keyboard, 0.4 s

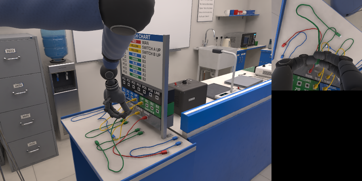R -96 476 926, 10 97 24, -87 -3 49, 0, tips 0 -11 156, 15 0 155, -15 18 165. Base. Camera 1464, -1 34 94, 100 2 0

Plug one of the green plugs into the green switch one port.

> d42 f3 w69 i3 e19 j3 thumb 0 2 0 index 0 -1 -1 middle 0 -3 -2
